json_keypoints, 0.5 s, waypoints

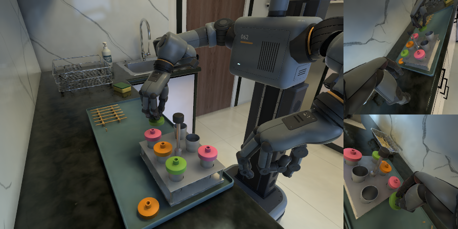R 583 -20 129, 2 0 -100, 93 35 2, 4, tips 17 36 123, 24 54 124, 6 58 124, -13 41 58. L 547 335 156, 0 -1 -100, -75 66 -1, 54, tips 17 -11 124, 27 -82 125, 6 -82 124, -13 -40 67. Base. Camera 851 463 428, -49 -73 -48, -82 57 -2
{"right": {"points": [580.5, -19.5, 249.2, 572.1, -24.1, 129.0, 594.2, -15.7, 129.5], "thumb": [16.9, 35.8, 123.3], "index": [24.1, 53.7, 124.3], "middle": [5.6, 58.1, 124.4], "ring": [-13.4, 41.1, 58.0]}, "left": {"points": [547.4, 336.6, 276.1, 519.0, 359.4, 155.9, 575.1, 310.7, 156.3], "thumb": [17.1, -11.3, 123.7], "index": [26.7, -81.7, 124.8], "middle": [5.6, -82.3, 124.3], "ring": [-13.1, -40.2, 66.5]}, "base": [0.0, 0.0, 0.000]}

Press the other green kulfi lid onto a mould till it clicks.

{"right": {"points": [537.6, 46.4, 264.5, 529.2, 41.9, 144.5, 547.3, 50.4, 144.5], "thumb": [17.2, 44.0, 121.1], "index": [24.2, 50.1, 123.2], "middle": [5.6, 52.5, 121.8], "ring": [-13.4, 42.8, 56.4]}, "left": {"points": [547.5, 337.1, 275.9, 519.1, 360.0, 155.6, 575.3, 311.2, 156.1], "thumb": [17.2, -11.4, 123.7], "index": [26.9, -81.8, 124.8], "middle": [5.6, -82.4, 124.3], "ring": [-13.2, -40.3, 66.2]}}
